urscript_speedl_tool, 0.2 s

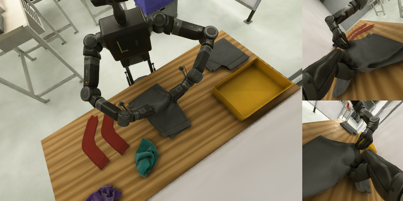R -127 889 316, 22 97 13, 83 -26 49, 3, tips 15 29 125, 21 46 124, 5 48 126, -13 48 122, -28 48 109. L 21 889 404, -22 97 -13, 83 26 49, 0, tips 14 -34 124, 24 -47 125, 4 -48 125, -13 -47 122, -28 -49 109. Base. Camera 1786, -12 91 40, 99 14 0

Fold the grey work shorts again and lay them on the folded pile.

speedl(in_tool([0.007, 0.023, -0.094, -0.06, 0.02, 0.00]), a=5) # right
rq_move(255) # right
set_thumb([0.000, 0.000, 0.000]) # right
set_index([0.000, 0.000, 0.000]) # right
set_middle([0.000, 0.000, 0.000]) # right
set_ring([0.000, 0.000, 0.000]) # right
set_little([0.000, 0.000, 0.000]) # right
speedl(in_tool([0.007, -0.023, -0.094, 0.08, 0.02, -0.01]), a=5) # left
rq_move(255) # left
set_thumb([0.000, 0.000, 0.000]) # left
set_index([0.000, 0.000, 0.000]) # left
set_middle([0.000, 0.000, 0.000]) # left
set_ring([0.000, 0.000, 0.000]) # left
set_little([0.000, 0.000, 0.000]) # left
set_base([0.000, 0.000, 0.00])
